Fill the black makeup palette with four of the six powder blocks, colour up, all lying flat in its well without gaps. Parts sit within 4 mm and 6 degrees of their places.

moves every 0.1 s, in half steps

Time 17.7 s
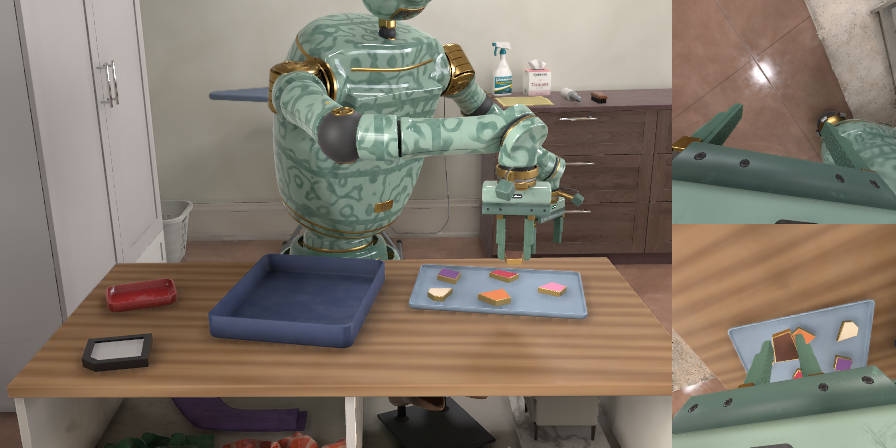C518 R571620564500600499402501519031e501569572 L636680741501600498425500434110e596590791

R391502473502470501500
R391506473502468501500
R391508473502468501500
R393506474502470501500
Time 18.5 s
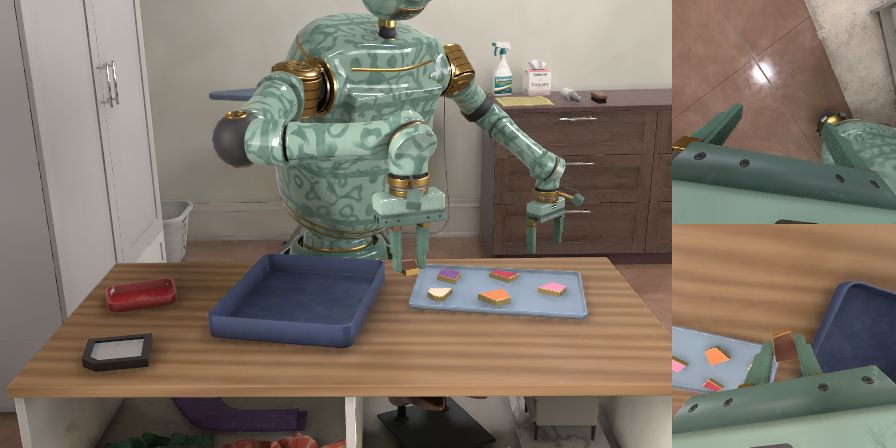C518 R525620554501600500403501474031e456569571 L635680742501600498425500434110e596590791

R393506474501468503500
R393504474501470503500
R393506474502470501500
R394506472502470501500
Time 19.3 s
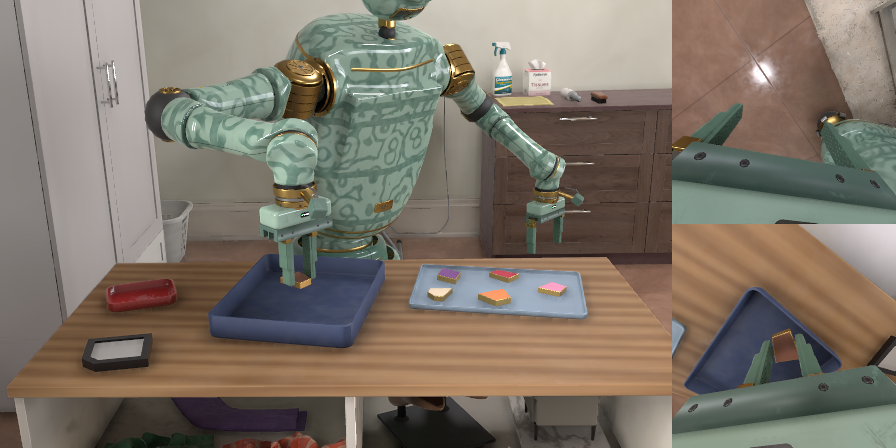C518 R479620544500600500425500434031e425560587 L635680742501600498425500434110e596590791

R396506473502468501500
R394504472500470500500
R394504472500470500500
R394506472500468500500
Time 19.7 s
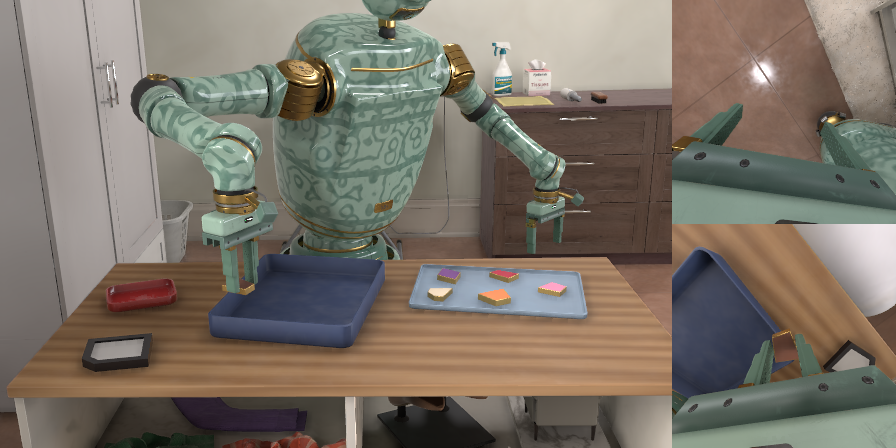C518 R456620539500600500441500419031e417555594 L635680742501600498425500434110e596590791

R394506472500468500500e467484541
R394504472500470500500
R394506472500470500500
R394512472500470500500
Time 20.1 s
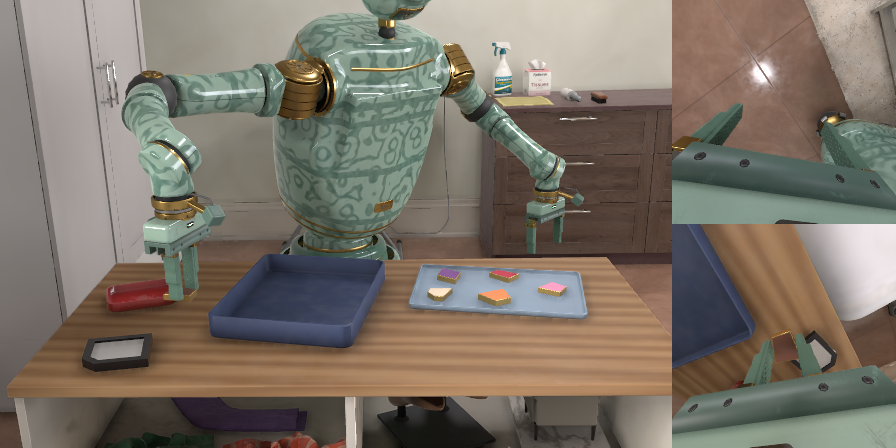C518 R434620534500600500461500408031e414554598 L636680742501600499425500434110e596590791

R396522473500470500500
R411544475500468500500
R429564478499468502500
R457570483499470502500
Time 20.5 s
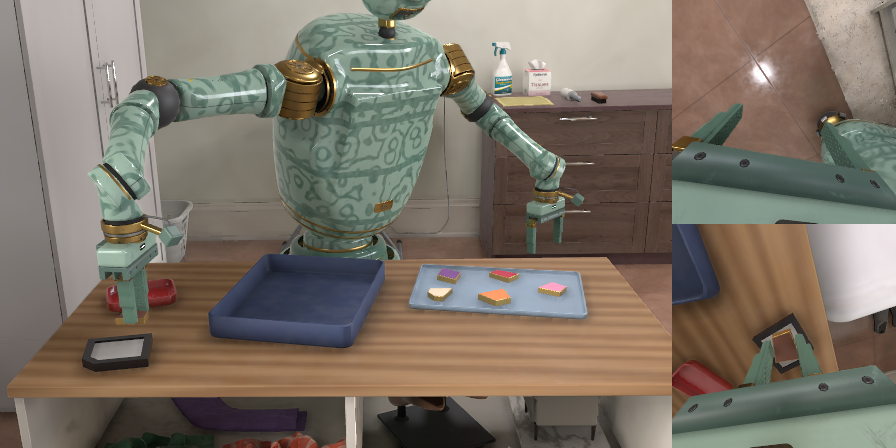C518 R416629530500600500483500401031e416556596 L636680741501600499425500434110e596590791

R478566490500470500500
R492550493500474500500
R497532494500482500500
R498518495500490500500
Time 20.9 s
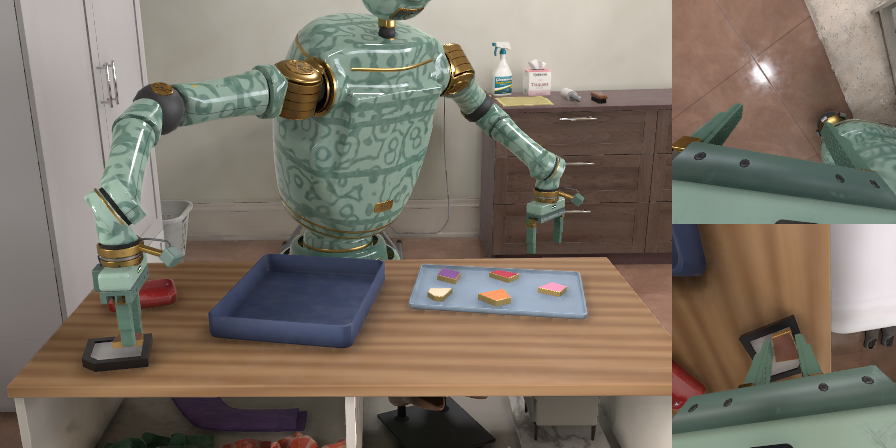C518 R415637530500600500500500400031e418559594 L636680742501600499425500434110e596590791

hold
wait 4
R497506494
R495506493
hold
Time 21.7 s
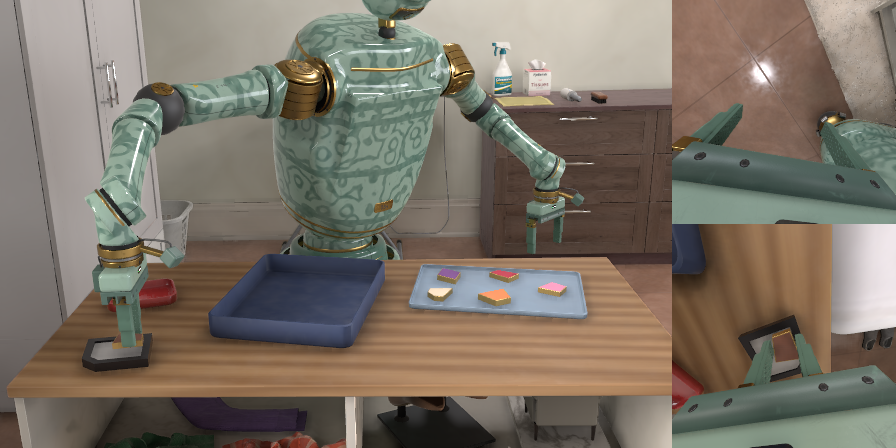C518 R415637530500600499500499400031e418559594 L636680742501600499425500434110e596590791

R497508494
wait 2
R496510495
R493514496
R491516495
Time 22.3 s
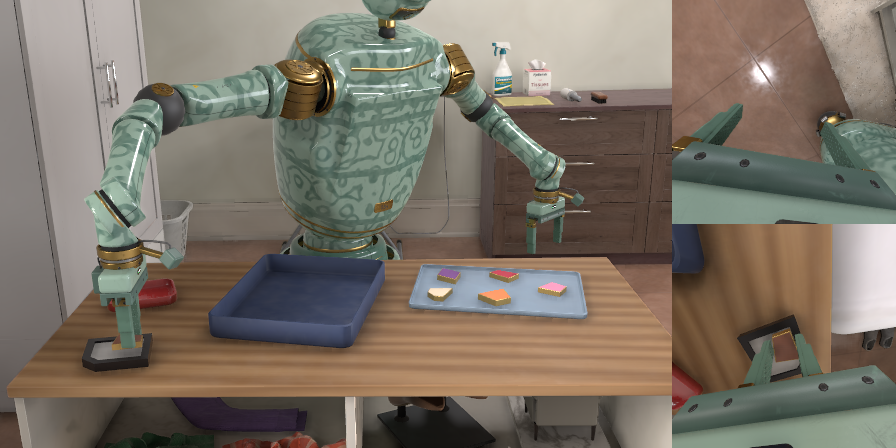C518 R415637530500600499500499400031e418559593 L636680742501600499425500434110e596590791

R491518495503502499500
R491518495
R491518495
R491516495
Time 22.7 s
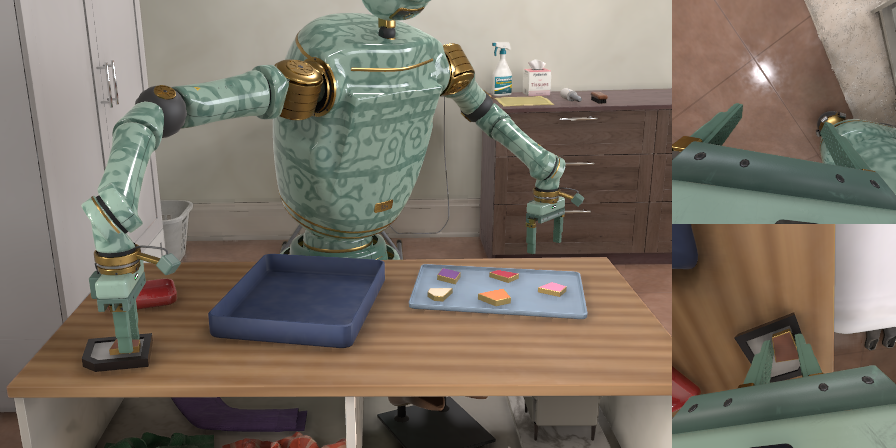C518 R413640530500600500499500400031e419560592 L636680742501600499425500434110e596590791

R494514494
R496514495
R496516495
R497514494
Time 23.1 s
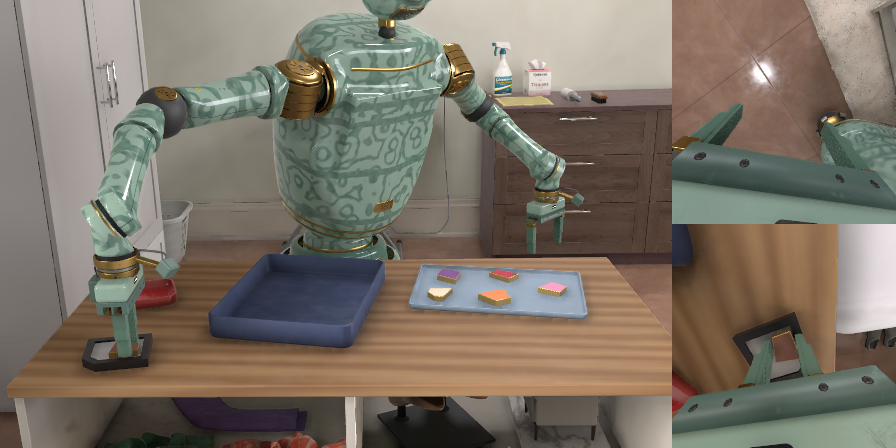C518 R413641530500600500499500400031e419560592 L636680742501600499425500434110e596590791

R500512491
R500510491
R498512492
hold
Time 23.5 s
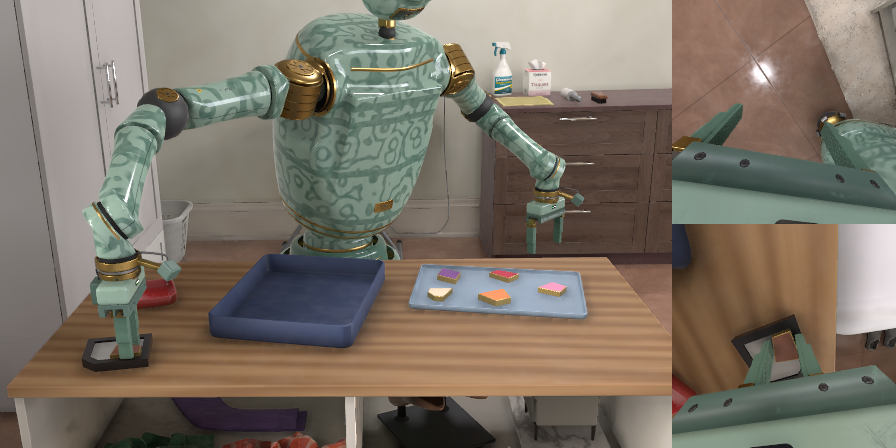C518 R414642530500600500499500400032e420561591 L636680742501600499425500434110e596590791

hold
R497508494
hold
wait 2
R497508494500500500509
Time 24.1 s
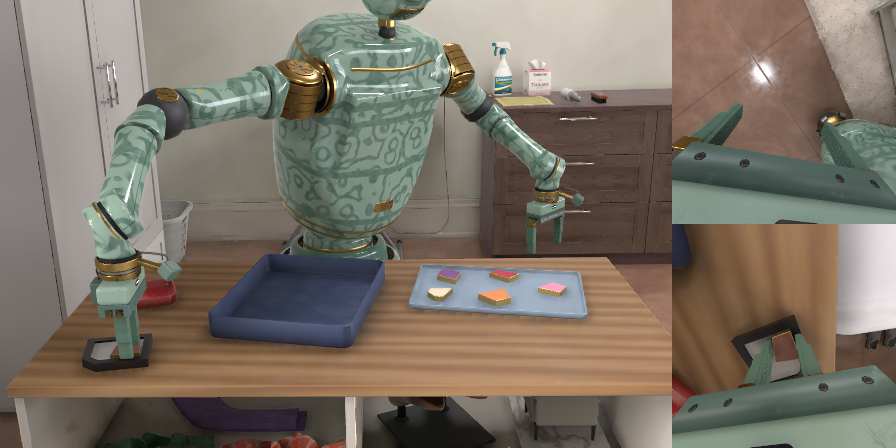C518 R414642530500600500499500400031e420561592 L636680742501600499425500434110e596590791

hold
hold
hold
R497502494
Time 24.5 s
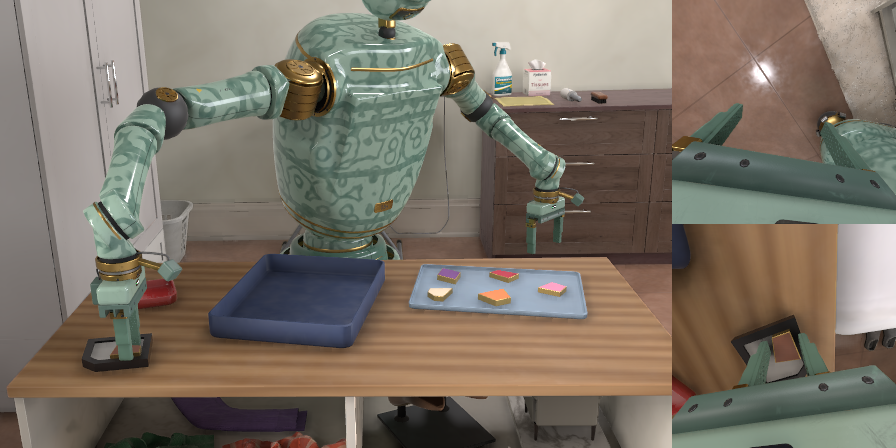C518 R414642529499600500499500400040e420560592 L636680742501600499425500434110e596590791

R497488494
R501468494502502501500
R513446498502506501500
R534438505501510498500
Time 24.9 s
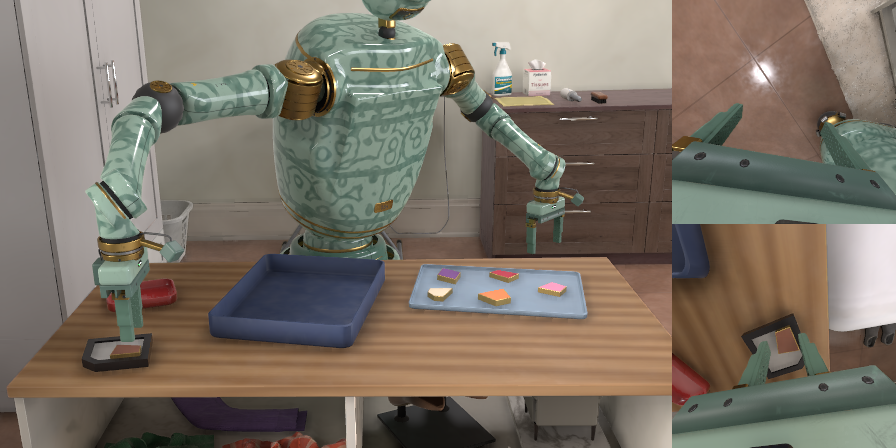C518 R416632530499600500496500400040e418558594 L636680741501600499425500434110e596590791

R565450516501510498500
R590472524502510501522
R604490527502510501500
R606500528501510498500
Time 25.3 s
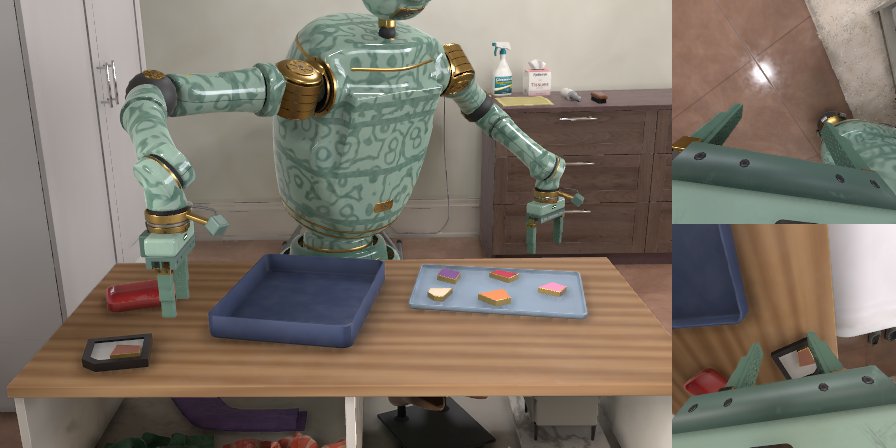C518 R436625536499600499489499401062e414554598 L636680742501600499425500434110e596590791

R607506531501510498500
R607508531503512499500
R608508529503512499500
R608506529501510498500
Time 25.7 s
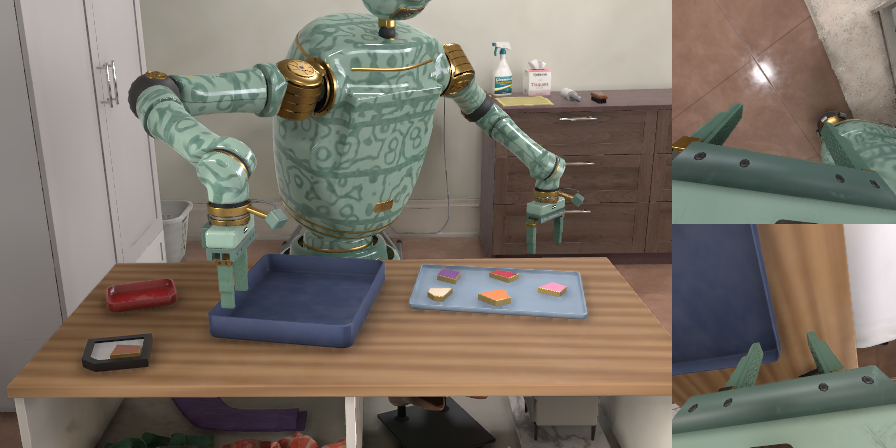C518 R458625542499600500480499402062e416554596 L636680741501600499425500434110e596590791

R607506531501510498500
R608506529501510498500
R606506528503510499500
R606506528503510499500
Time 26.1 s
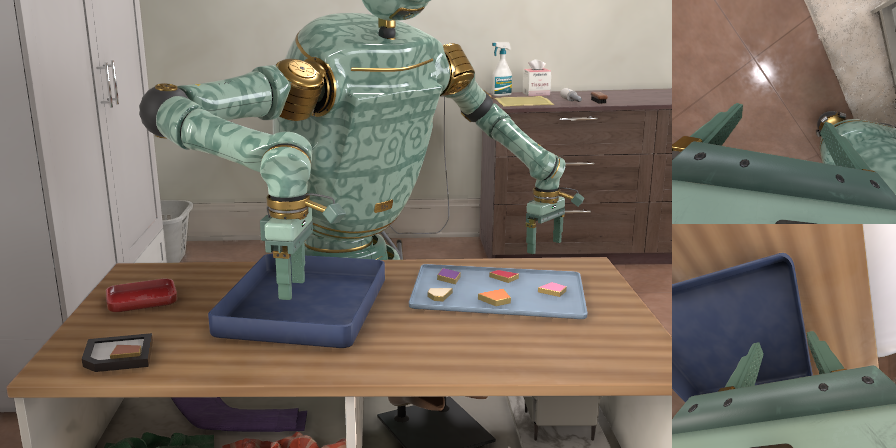C518 R481625549499600500473500404062e422559589 L636680742501600499425500434110e596590791

R606506528501510498500
R606504528501512498500e556522458
R606504528501512498500
R606504528500510500500
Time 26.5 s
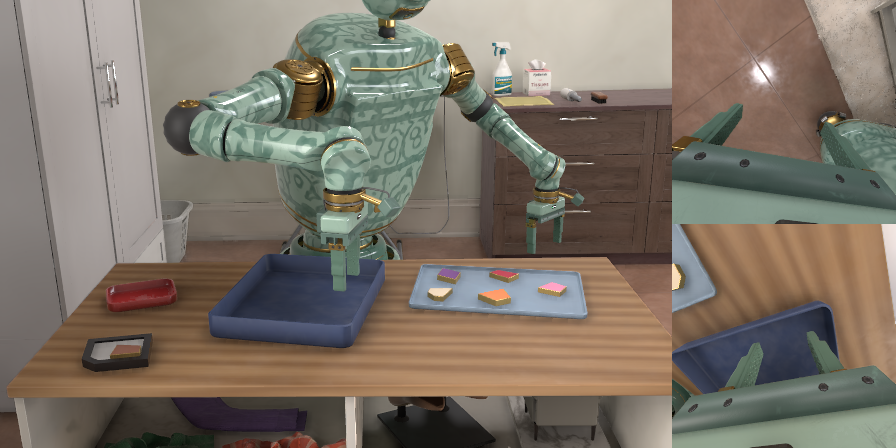C518 R504625556500600500465500406062e434565580 L636680742501600499425500434110e596590791

R607506531500510500500
R608504529501510498500
R608506529501510498500
R606506528500510500500
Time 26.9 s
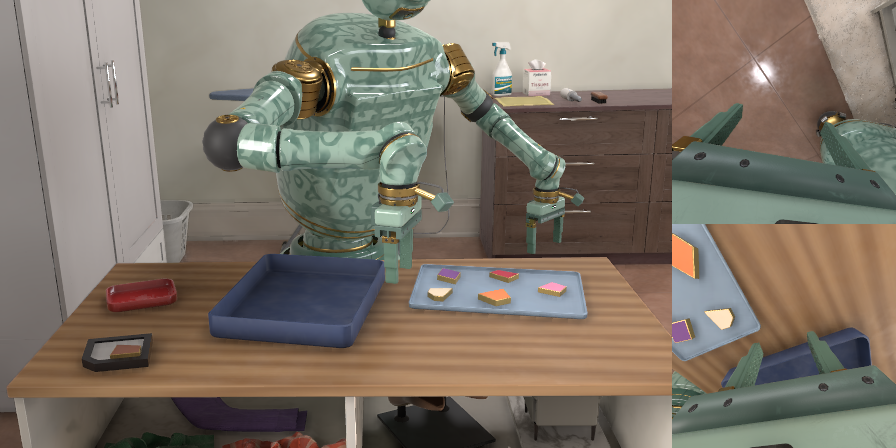C518 R527625563500600500458500409062e452571573 L636680741501600499425500434110e596590791

R608504529500510500500
R608504529501510498500
R608506529501510498500
R609504527501512498500
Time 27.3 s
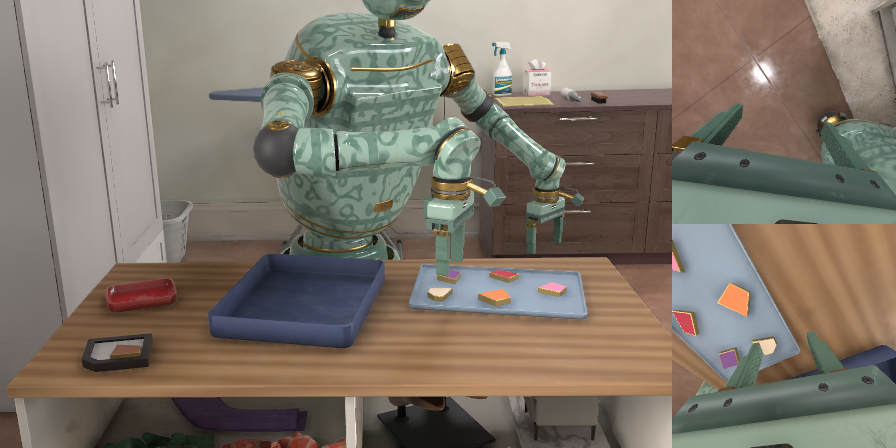C518 R550625570500600500452500413062e474573569 L636680742501600499425500434110e596590791

R608504529500512500500
R608504529500510500500
R608504529501510498500
R608504529501510498500
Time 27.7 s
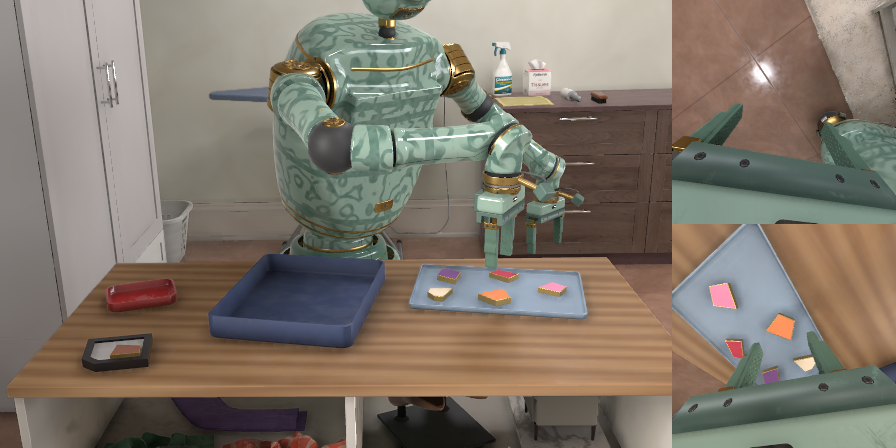C518 R573625577499600501444500417062e496573572 L636680742501600499425500434110e596590791

R608506529499510497500
R606514528499510497500
R598528526501510498500
R580542520500510500500
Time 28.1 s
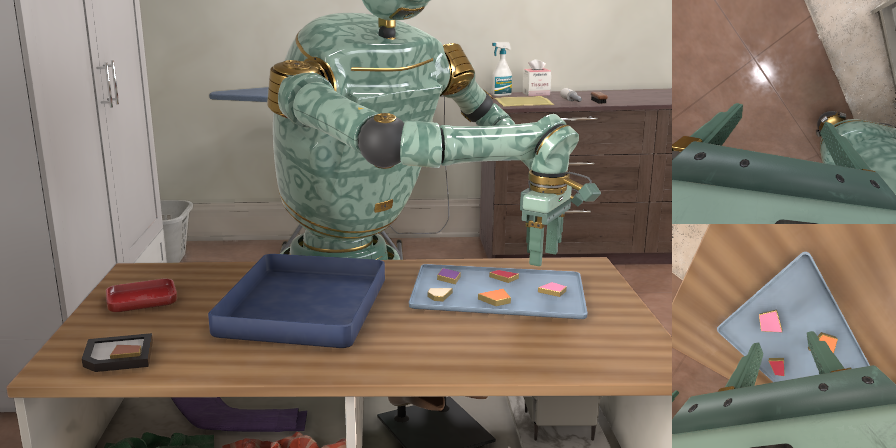C518 R594629583499600501438500421062e518573582 L636680742501600499425500434110e596590791

R553554512498510499500
R528554504499510497500
R510542499499508497500
R503526495501506498500
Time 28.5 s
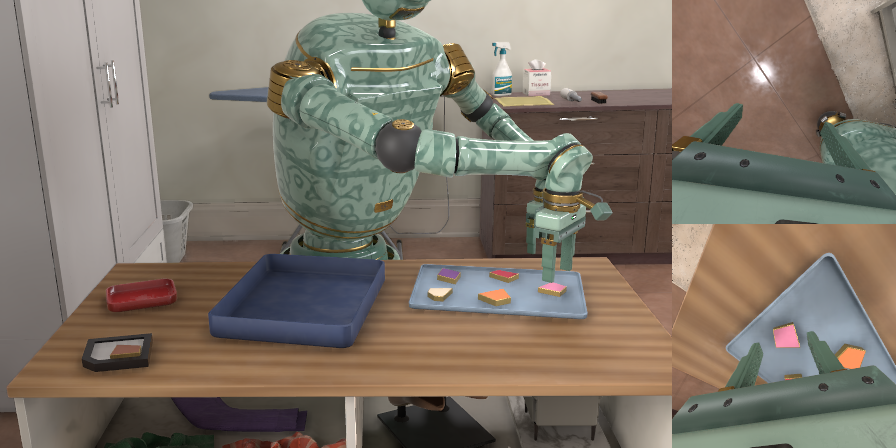C518 R599637585500600500433500426062e526577589 L636680741501600499425500434110e596590791

hold
hold
R499506497
hold
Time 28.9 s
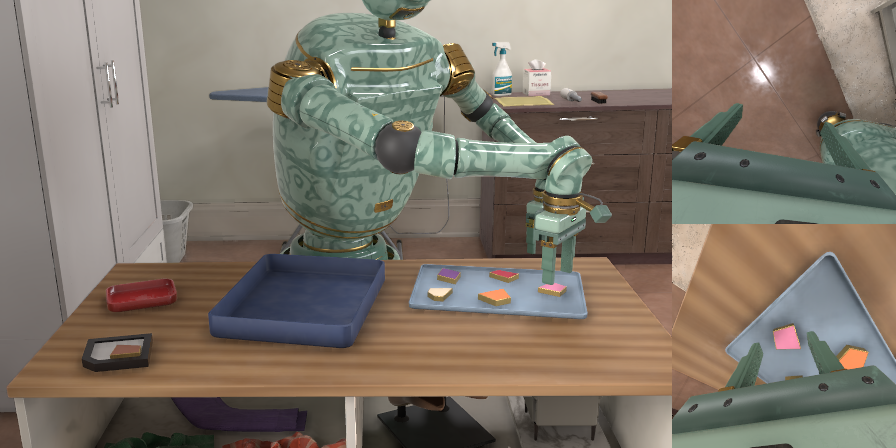C518 R600638585500600501433501426062e526578589 L636680742501600499425500434110e596590791

hold
hold
R500514496500500500488
R498524495500502500500
R500528496
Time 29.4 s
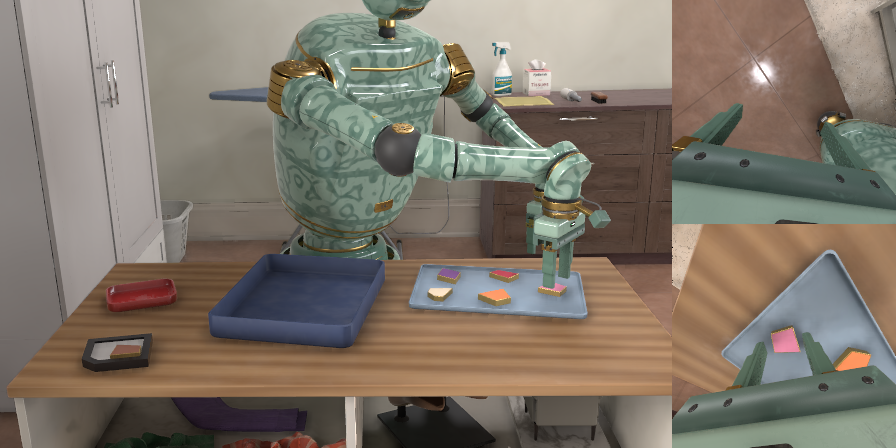C518 R599640585500600500432500426050e526579589 L636680742501600499425500434110e596590791

R502524497
R502520497
R501516498
R501512498
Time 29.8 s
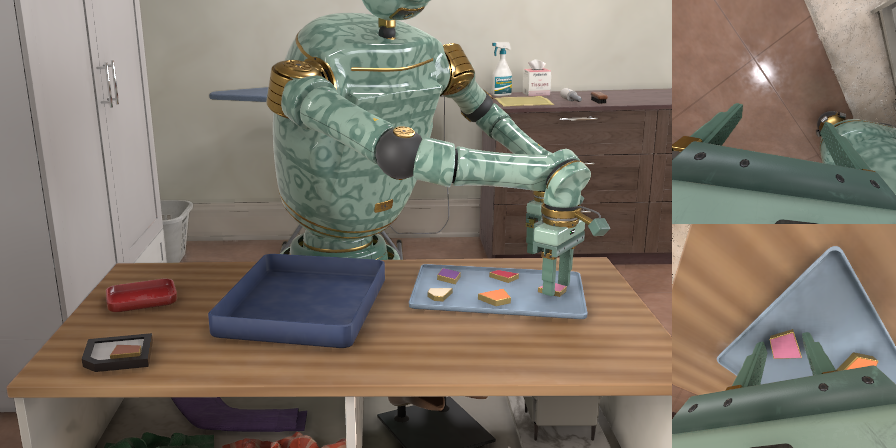C518 R599644585500600500432500427050e526581590 L636680742501600499425500434110e596590791

hold
R500504496
R500504496500500500483
hold
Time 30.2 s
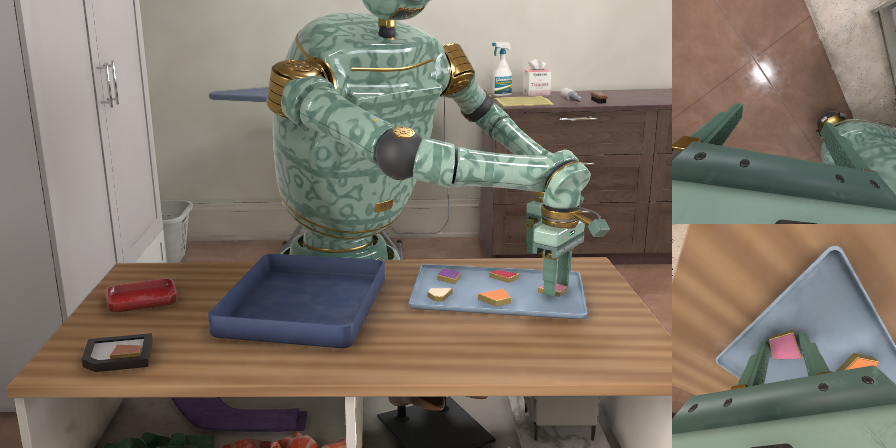C518 R599644584500600500432500427036e526581590 L636680742501600499425500434110e596590791

hold
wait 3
R501504498500500500497
R501500498
R502488497500498500500
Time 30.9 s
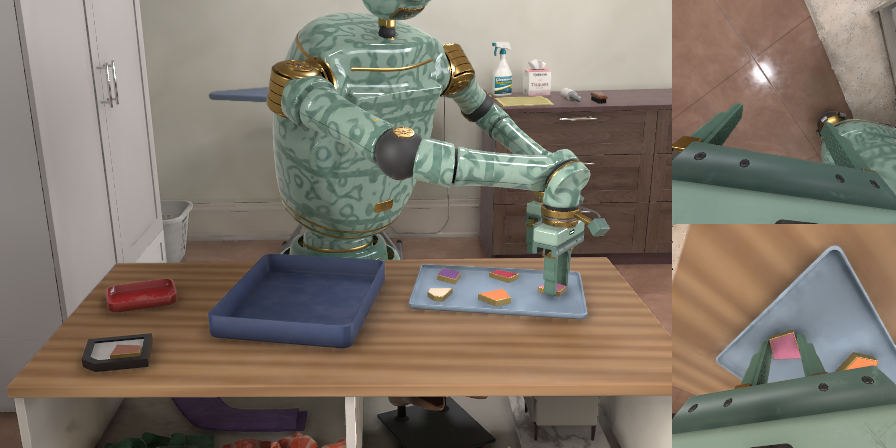C518 R599643584500600500432500426036e526581590 L636680742501600499425500434110e596590791

R500470496500494500500
R494446494500484500500
R483428493500472500500
R453430485502466501500
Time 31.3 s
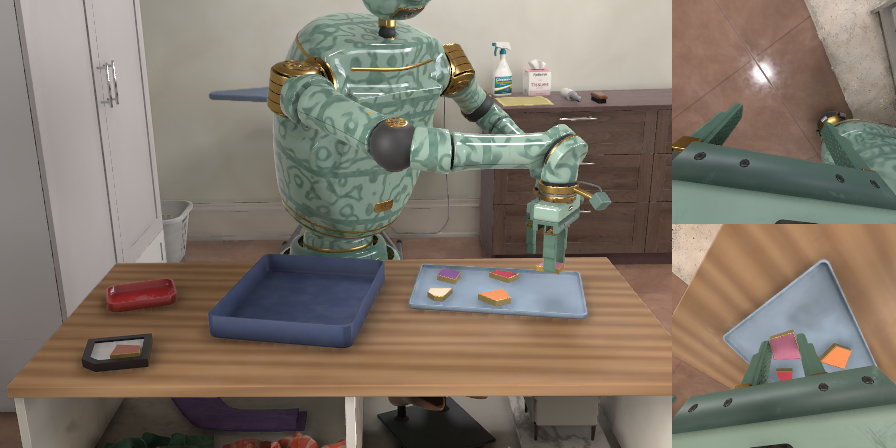C518 R597630584501600499444500417036e523576586 L636680742501600499425500434110e596590791

R425442478502466501500
R403466472502466501500
R392488471502466501500
R389502469502466501500
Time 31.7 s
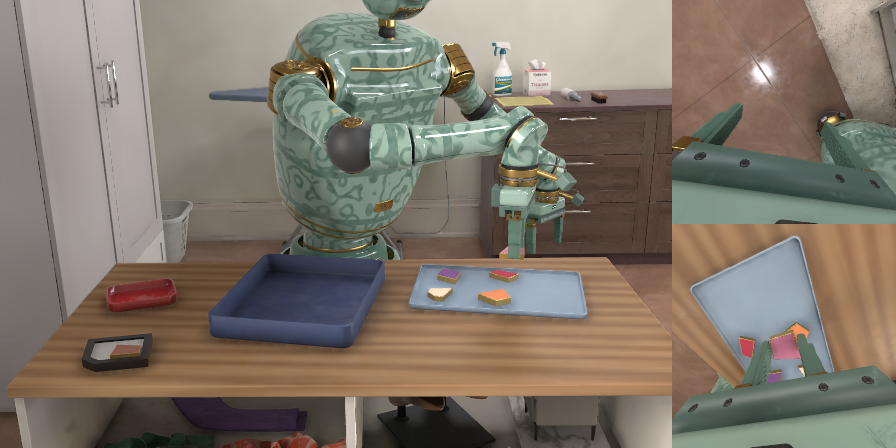C518 R576623579501600500466500406036e504574574 L636680741501600498425500434110e596590791

R388504471502466501500
R386506470502466501500
R386506470502466501500
R386506470501464503500
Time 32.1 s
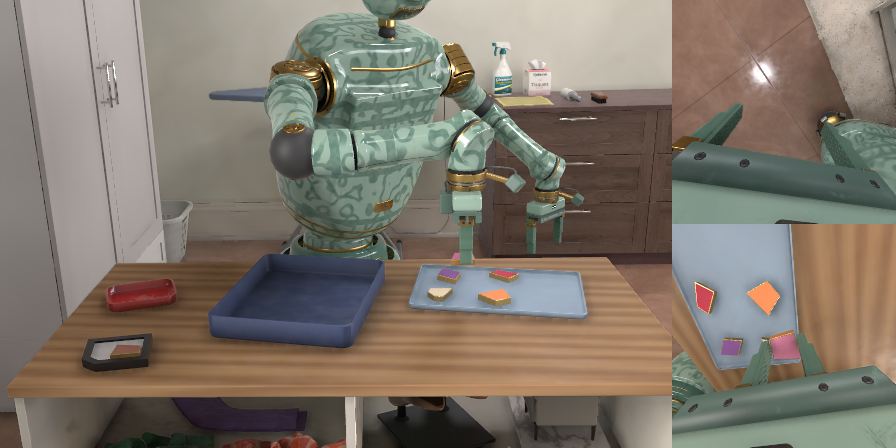C518 R552623573501600500490500400036e480575569 L636680741501600498425500434110e596590791

R388506471501464503500
R389506469502466501500
R389508469502466501500
R388508471502466501500
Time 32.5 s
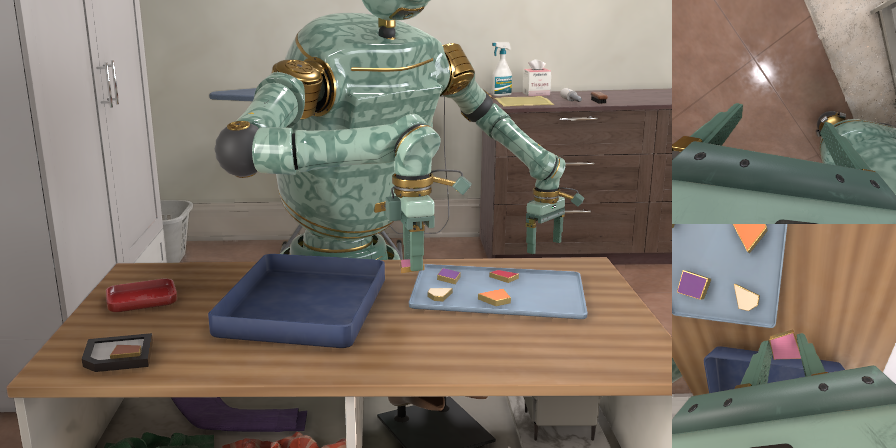C518 R528623567501600500516500401036e457573572 L635680741501600498425500434110e596590791

R388506471502466501500
R391504470502466501500
R389506469501466503500
R388506471501466503500
